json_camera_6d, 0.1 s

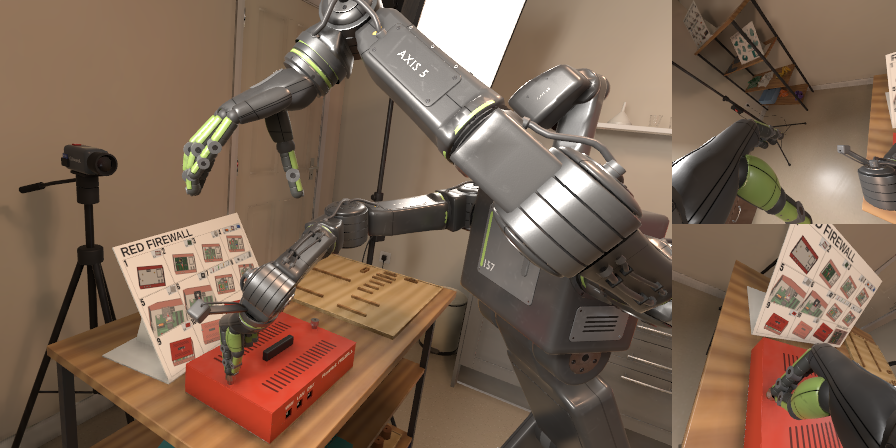R -190 262 757, -10 96 25, -53 -27 80, 0, tips 13 42 124, 23 47 125, 6 51 125, -10 43 56, -22 41 51. L -104 -46 490, -11 96 25, 97 4 25, 96, tips 15 12 123, 21 -106 124, 4 -106 125, -13 -107 122, -28 -104 102. Base. Camera 568, 11 -96 -25
{"right": {"position": [-0.190, 0.262, 0.757], "rotation": [-0.841, 0.053, -0.538, -0.531, -0.266, 0.804], "gripper": 0.000, "thumb": [0.013, 0.042, 0.124], "index": [0.023, 0.047, 0.125], "middle": [0.006, 0.051, 0.125], "ring": [-0.010, 0.043, 0.056], "little": [-0.022, 0.041, 0.051]}, "left": {"position": [-0.104, -0.046, 0.490], "rotation": [-0.233, -0.268, 0.935, 0.967, 0.041, 0.253], "gripper": 0.096, "thumb": [0.015, 0.012, 0.123], "index": [0.021, -0.106, 0.124], "middle": [0.004, -0.106, 0.125], "ring": [-0.013, -0.107, 0.122], "little": [-0.028, -0.104, 0.102]}, "base": [0.000, 0.000, 0.000]}

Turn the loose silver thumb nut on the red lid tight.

{"right": {"position": [-0.190, 0.261, 0.755], "rotation": [-0.724, 0.097, -0.683, -0.682, -0.252, 0.687], "gripper": 0.000, "thumb": [0.015, 0.053, 0.120], "index": [0.022, 0.043, 0.123], "middle": [0.005, 0.046, 0.123], "ring": [-0.010, 0.043, 0.056], "little": [-0.021, 0.041, 0.050]}, "left": {"position": [-0.106, -0.045, 0.489], "rotation": [-0.233, -0.269, 0.934, 0.967, 0.041, 0.253], "gripper": 0.096, "thumb": [0.015, 0.012, 0.123], "index": [0.021, -0.106, 0.124], "middle": [0.004, -0.106, 0.125], "ring": [-0.013, -0.107, 0.122], "little": [-0.028, -0.104, 0.102]}, "base": [0.000, 0.000, 0.000]}
